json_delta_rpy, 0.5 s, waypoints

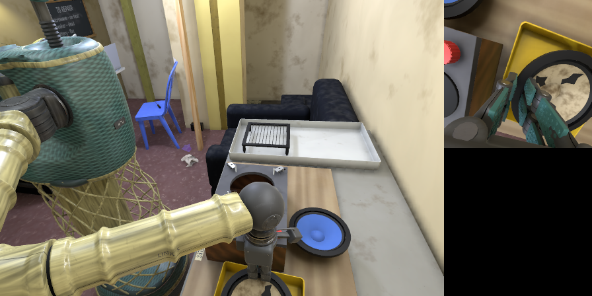R 794 -335 975, -1 6 -100, 9 -99 -6, 15. Base. Camera 854 -664 1551, -30 78 -56, 95 31 -8

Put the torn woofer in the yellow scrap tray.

{"arm": {"position": {"x": -1.4, "y": 9.2, "z": -13.3}, "rotation": {"roll": -7.2, "pitch": -0.7, "yaw": 0.1}, "grip": 0.00}}
